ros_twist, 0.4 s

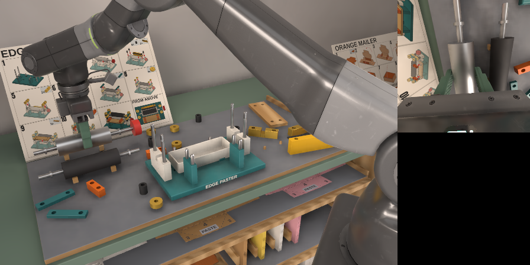R 764 -54 888, 0 0 -100, -84 54 0, 43. Base. Camera 122 483 1319, 44 -76 -48, -87 -49 -4

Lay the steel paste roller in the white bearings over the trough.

twist: {linear: {x: -0.151, y: -0.053, z: 0.155}, angular: {x: 0.00, y: 0.00, z: 0.00}}
gripper: {position: 0.033}
cmd_vel: {linear: {x: 0.000, y: 0.000}, angular: {z: 0.000}}
